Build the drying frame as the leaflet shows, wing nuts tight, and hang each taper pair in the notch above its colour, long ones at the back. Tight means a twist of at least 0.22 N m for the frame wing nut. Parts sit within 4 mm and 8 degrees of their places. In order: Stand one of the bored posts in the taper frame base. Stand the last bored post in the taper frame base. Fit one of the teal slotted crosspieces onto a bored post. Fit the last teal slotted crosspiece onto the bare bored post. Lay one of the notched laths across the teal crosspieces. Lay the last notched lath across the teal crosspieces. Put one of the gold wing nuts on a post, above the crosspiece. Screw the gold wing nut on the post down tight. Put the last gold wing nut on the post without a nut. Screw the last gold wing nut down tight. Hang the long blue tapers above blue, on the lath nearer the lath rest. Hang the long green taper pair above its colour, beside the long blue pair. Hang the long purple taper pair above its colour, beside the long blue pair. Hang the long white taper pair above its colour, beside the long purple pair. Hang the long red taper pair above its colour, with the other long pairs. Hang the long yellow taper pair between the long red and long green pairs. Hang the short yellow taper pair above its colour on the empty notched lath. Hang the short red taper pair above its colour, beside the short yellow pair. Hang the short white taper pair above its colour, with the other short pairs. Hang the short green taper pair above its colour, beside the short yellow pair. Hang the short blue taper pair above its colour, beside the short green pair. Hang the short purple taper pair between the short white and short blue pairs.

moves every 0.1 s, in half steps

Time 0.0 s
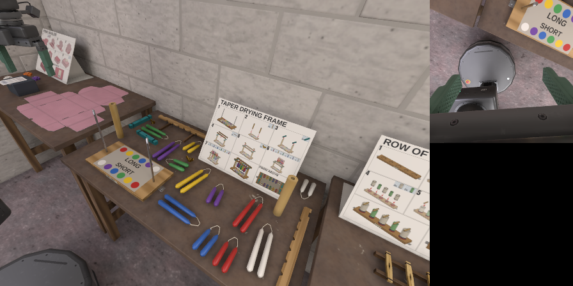C537 R362563404500600500600500494110e316483327

hold
R499500498 B501497496
B503488487
B505476475
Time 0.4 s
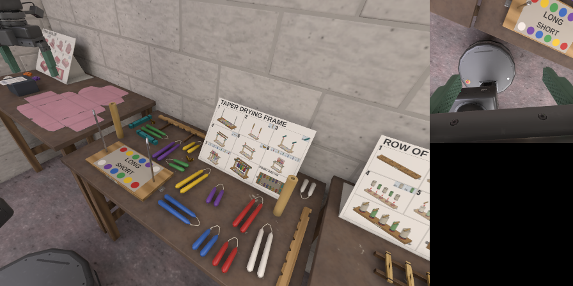C537 R367563403500600500600500492110e318483327

B508464462
B510455452
B511448444
B511442438
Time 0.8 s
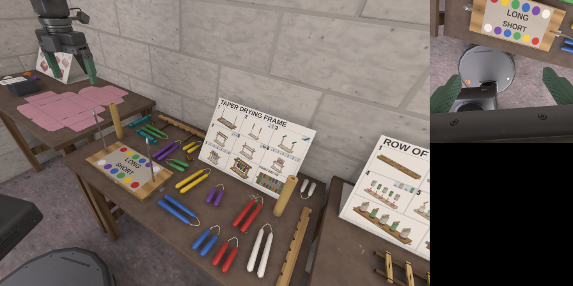C537 R404563396500600500597500476110e341483328

B511439434
B512438434
R499498498 B512440436
B511444440
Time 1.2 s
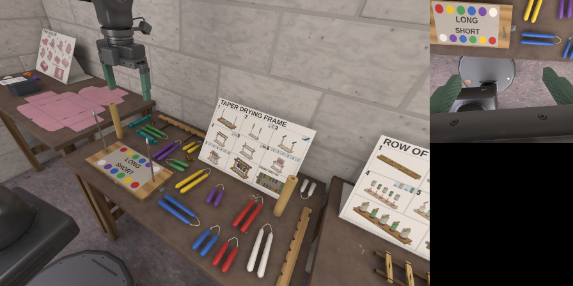C537 R448563378500600500590500457110e373483325

B509451447
B508460456
B507470467
B504481479
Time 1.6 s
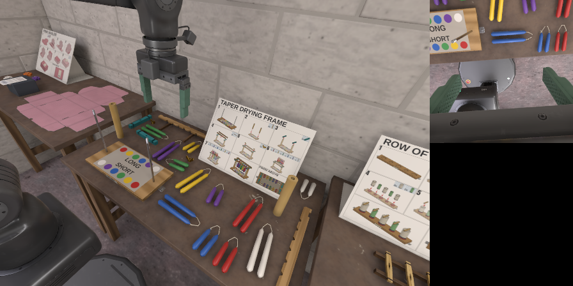C537 R472563364500600500585500447110e394483318

B502492491
hold
hold
hold
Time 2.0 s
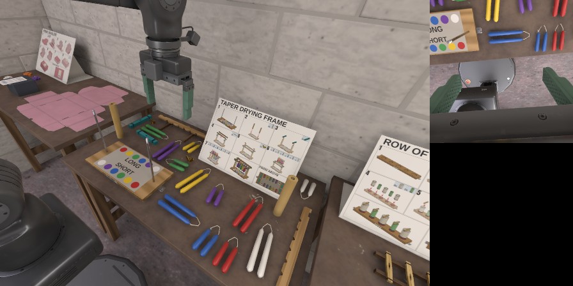C537 R474563362500600500584500446110e396483317

hold
hold
hold
R518508499500500500497
R540518499500500500490
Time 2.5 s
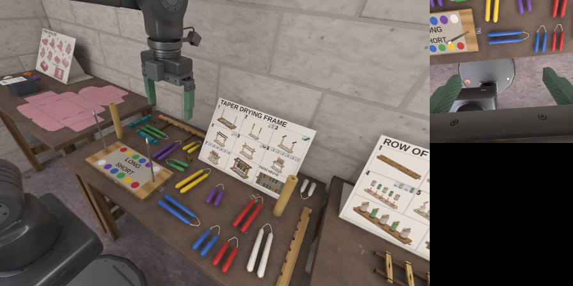C537 R476564362500600500584500446110e397483318

R565530499
R584538500500500500492
R598546500
R604548499499500498493
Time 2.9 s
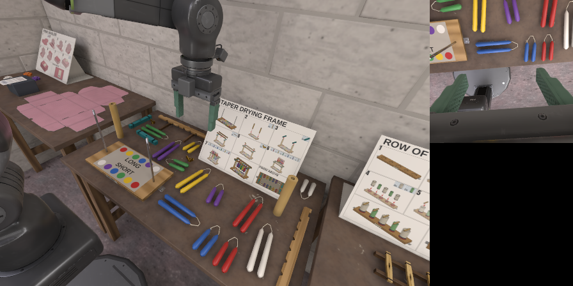C537 R493572362499600500584501446092e412486327

R606548498
R606548498501500497492
R606548498
R606548498502500499492
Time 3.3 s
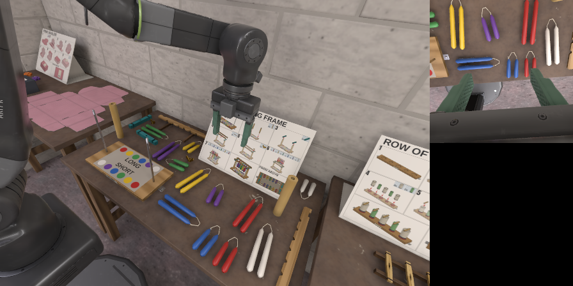C537 R517583361500600500584500446077e434495335

R606548498
R606548498499498498492
R604546499
R604546499501500497493
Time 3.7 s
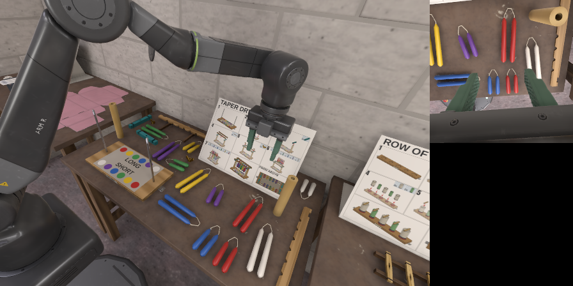C537 R541594360499600500584501447061e455509341

R606546498
R601546498499500498495
R588546498
R571542501
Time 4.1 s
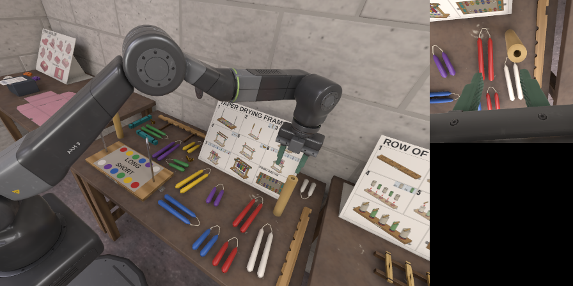C537 R564605360499600499584500446049e474531344

R543538500
R517534498
R502518499
hold
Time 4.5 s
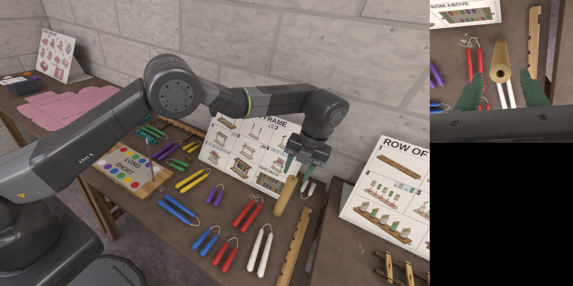C537 R570613360500600500584500446049e479540345

hold
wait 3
R497496499
R495494498
hold
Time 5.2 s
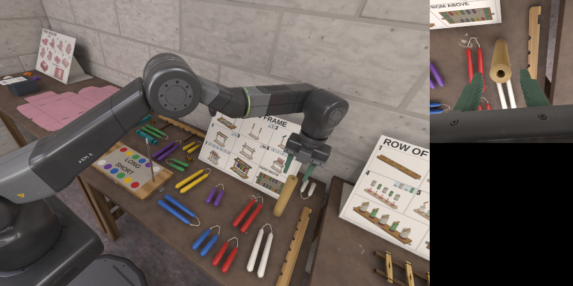C537 R570612360500600500584500446049e479539344

hold
hold
R497516499
R496534500
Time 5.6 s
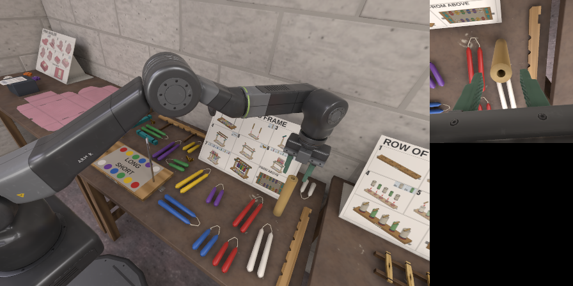C537 R569613360500600500584500446049e479539345

R496546500
R496546500
R497536499
R497522499
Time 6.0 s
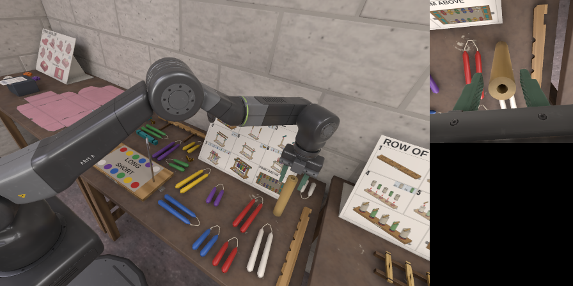C537 R569623360500600500584500446049e480542345

R497508499
hold
hold
R497496499502500499460
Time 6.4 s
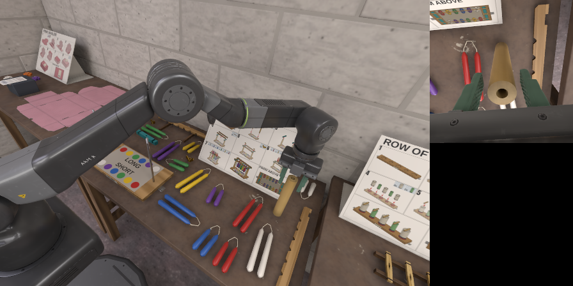C537 R569625360500600500584500446049e480542345

R497496499502500499460
R497498499500500500460
hold
R497498499500500500465
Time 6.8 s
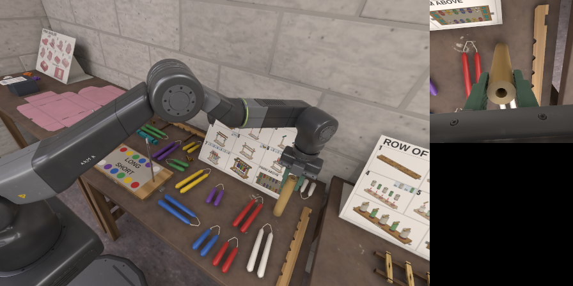C537 R569625360500600500584500446032e480542345

hold
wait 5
R496476500
R489454501
R467444506
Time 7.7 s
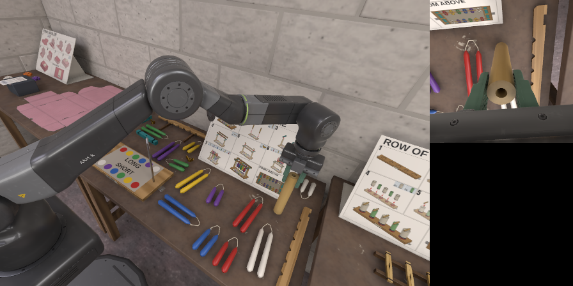C537 R569620360500600500584500446032e479540345

R439446510
R414444517
R396444522
R387444522
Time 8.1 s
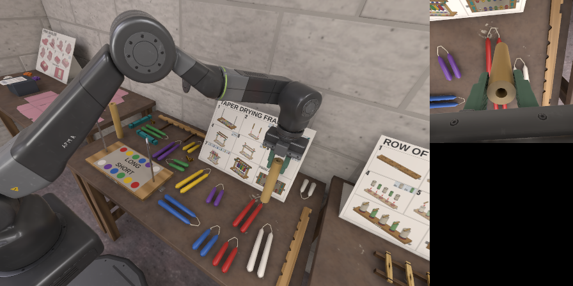C537 R551608364501600500584500446032e465520344

R387446522
R389446521
R389444521
R387444522
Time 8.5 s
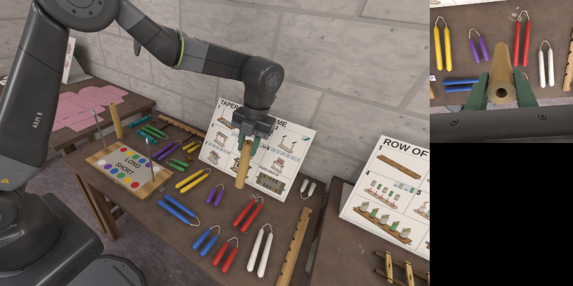C537 R530598368501600500584500446032e445503342

R388444524
R388446524
R388446524
R388444524
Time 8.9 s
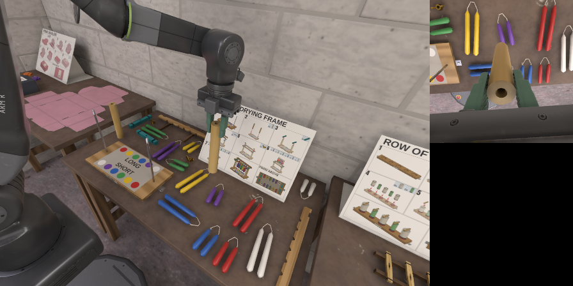C537 R502585374501600500584500446032e424491337

R388444524
R387444522
R390444523
R390444523
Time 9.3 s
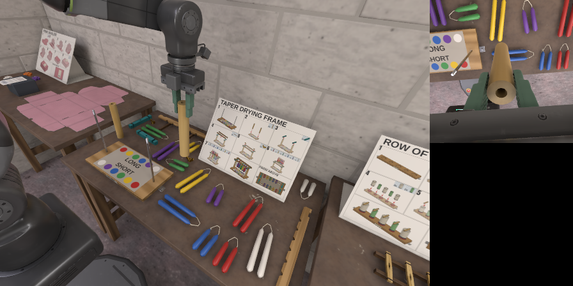C537 R478573379501600500584499446032e406485329

R390446523
R394456523
R404468520
R424484516
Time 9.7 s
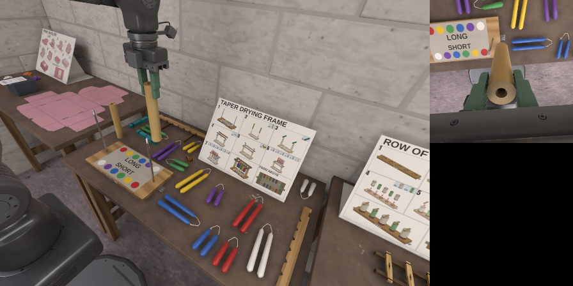C537 R455564384501600500584499446032e393483318

R450494513
R477498508
R493498504
hold
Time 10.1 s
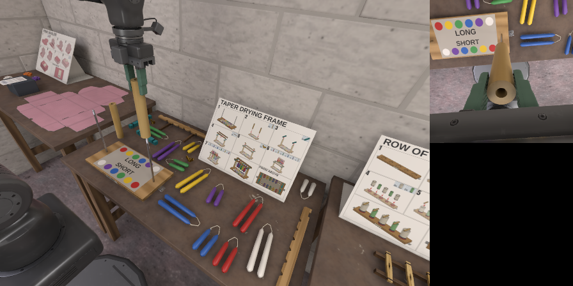C537 R448564385500600500584500446032e391483316

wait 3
R502500499
hold
R500500500
R500500500
hold
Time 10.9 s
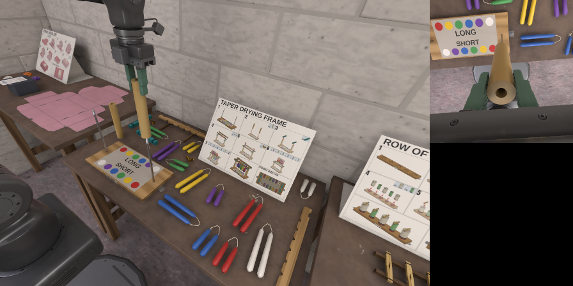C537 R448564386500600500584500446032e392483316

hold
R500510500
R502520499
R502528499
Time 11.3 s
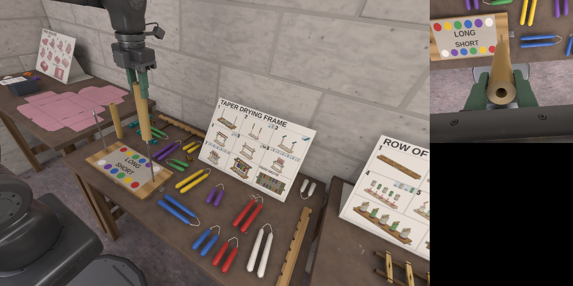C537 R449567386500600500584500446032e392483317

R499536498
R499554498
R500574500
R500590500
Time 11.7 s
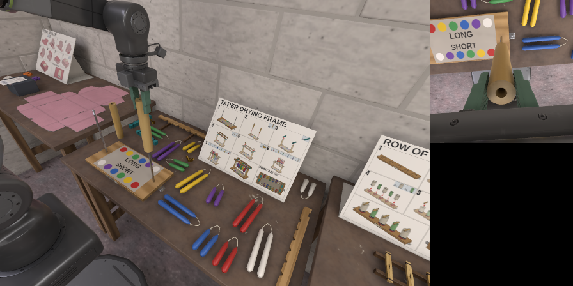C537 R449581386500600500584500446032e394483321

R499598498
R499600498
R498600501
R498598501
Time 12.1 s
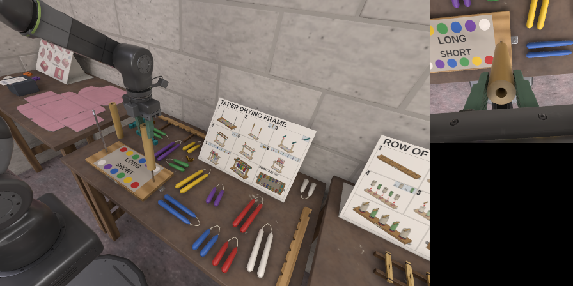C537 R449604386500600500584500446032e400485332

R499592498
R499574498
R499552498
R499532498
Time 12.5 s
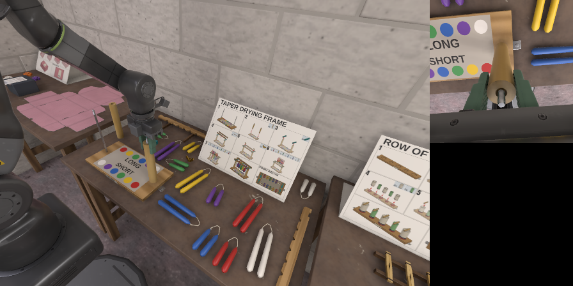C537 R449618386500600500584500446032e407489343

R500518500500500500515
R499508498
hold
hold
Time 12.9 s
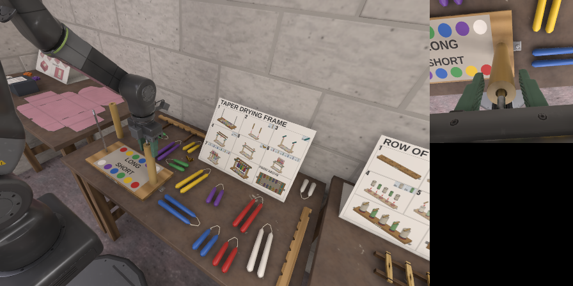C537 R449621386500600500584500446047e408489345

hold
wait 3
R500476500
R500450500
R499430498
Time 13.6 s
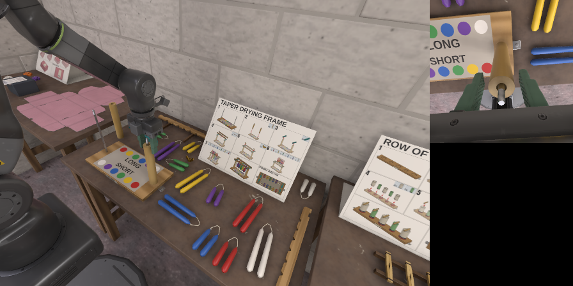C537 R449615386500600500584500446047e406488341

R496422502
R485434515
R471456534
R453468560
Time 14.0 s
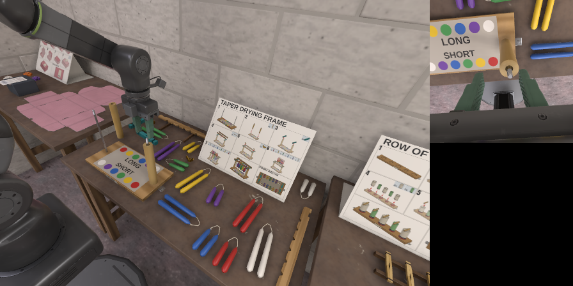C537 R445602389500600500584500446047e400485333

R435476578
R423490589
R421504595
R421512597
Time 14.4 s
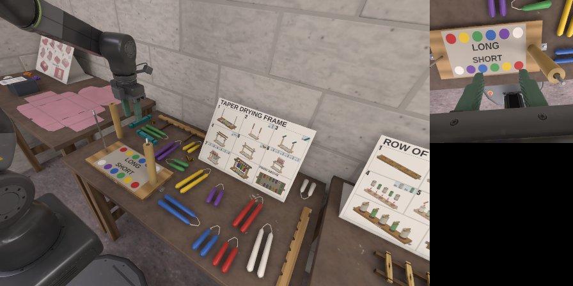C537 R430599409500600500584499446047e397487341

R420514596
R420516596
R420516596
R420516596
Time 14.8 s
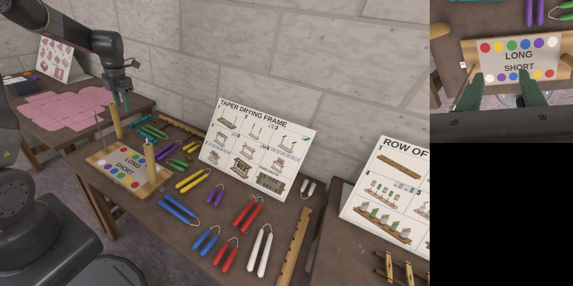C537 R412602430500600499584499446047e392492356

R421516595
R421516595
R423516594
R434518579
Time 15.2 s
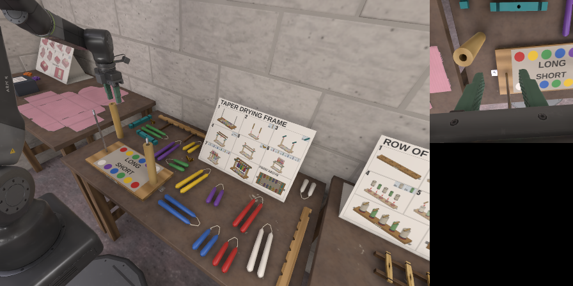C537 R395605452500600499584499446047e385501372

R447520562
R468526538
R486530517
R496520505
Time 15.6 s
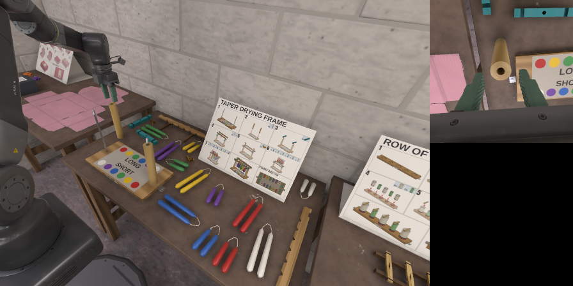C537 R387611461500600500584500446047e381507381

hold
hold
hold
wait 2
R503498496
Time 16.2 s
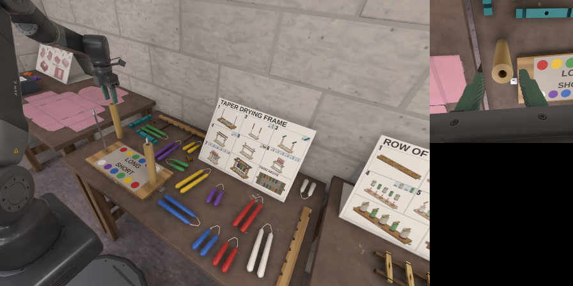C537 R387612461500600500584500446047e381508381

hold
R502496495
hold
R501498497
hold
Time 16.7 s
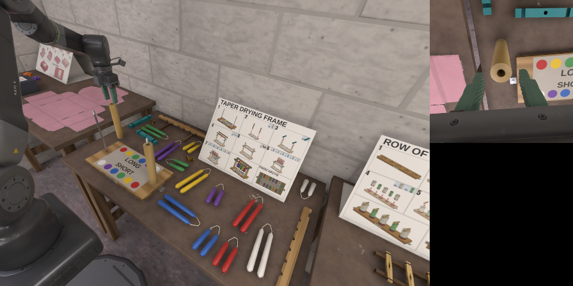C537 R387612461500600500584500446047e381508381

R499508498
R498524496
R500538496
R501546497
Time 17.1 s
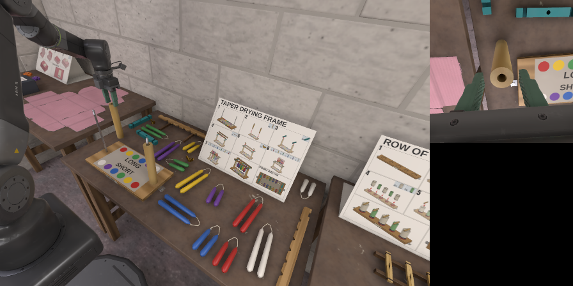C537 R387617461500600500584500446047e381509383

R501542497
R501528497
R501514497
hold
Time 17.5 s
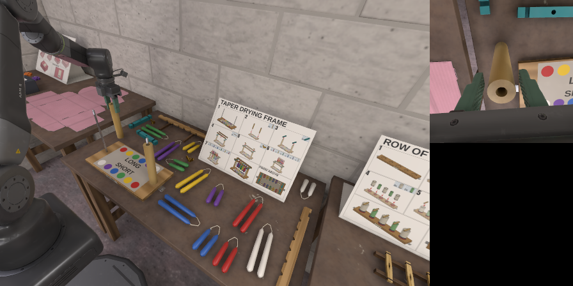C537 R387624461500600500584500446047e380512386

hold
R501498497500500500460
R501498497500500500460
R501498497500500500460
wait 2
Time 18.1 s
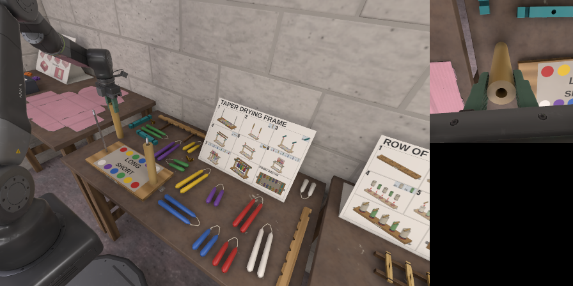C537 R387625461500600500584500446031e380512386

R499498498500500500469
hold
hold
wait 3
R501476497
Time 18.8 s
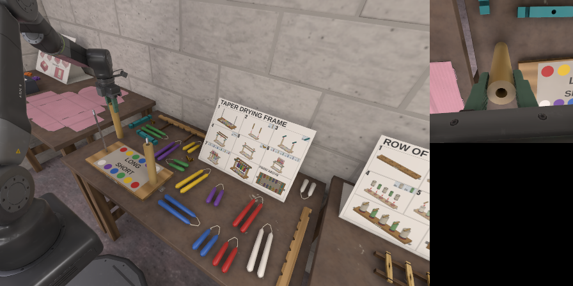C537 R387625461500600499584500446031e380512386

R501450493
R499422482
R498404471
R500392462
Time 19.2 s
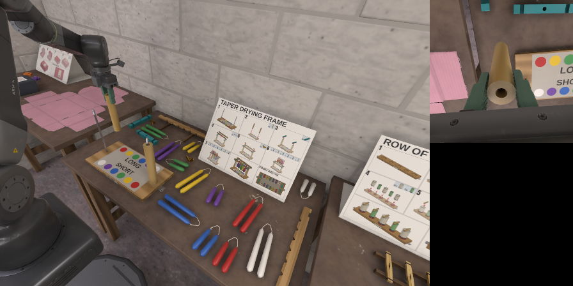C537 R387609458500600500584500446031e381505377

R500386457
R499384455500500500500
R499384455
R499386455
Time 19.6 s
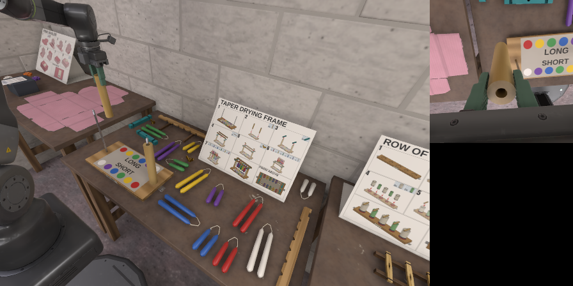C537 R386584449500600500584500446031e382495361

R499388455
R499402455
R499422453
R499456439
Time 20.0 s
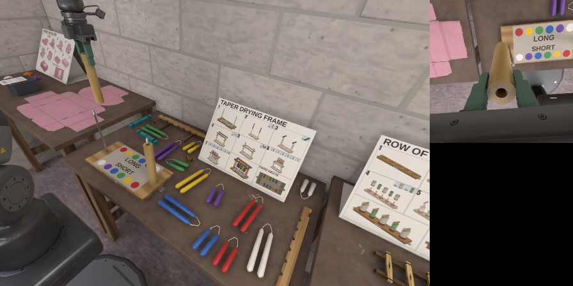C537 R386565440500600500584500446031e384489347

R498486428
R498508437
R500516457
R500512479
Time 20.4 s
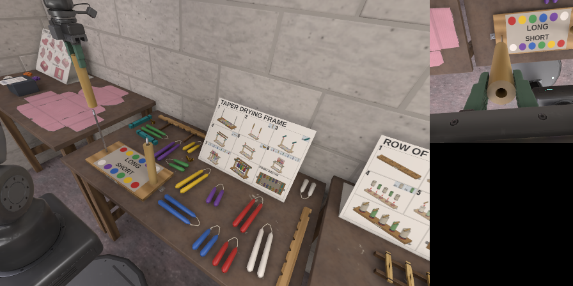C537 R385563426500600500584500446031e385485336

R501504493
hold
hold
hold
hold
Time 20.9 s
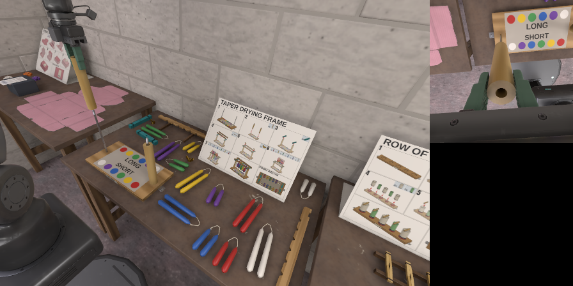C537 R385564426500600500584500446031e385485335

R499508498
R499520498
R501528497
R502536499
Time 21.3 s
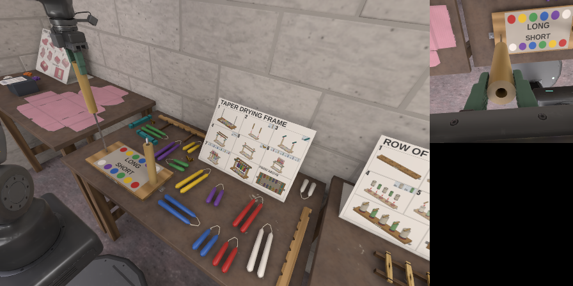C537 R385569426500600500584500446031e385485336

R502554499
R501574497
R501590497
R501598497
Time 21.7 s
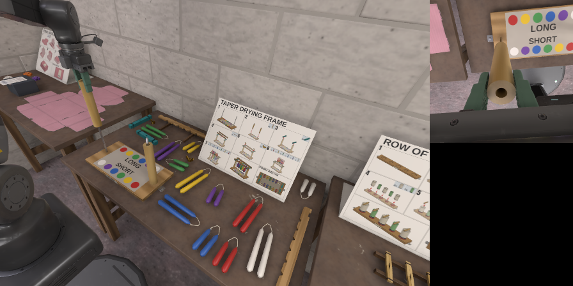C537 R385587426500600500584500446031e384487342

R502600499
R502598499
R501596497
R501590497
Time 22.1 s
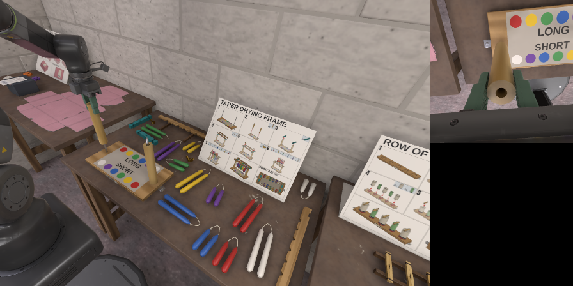C537 R385607426500600500584500446031e382491353

R499572498
R501552497
R501532497
R501518497500500500515
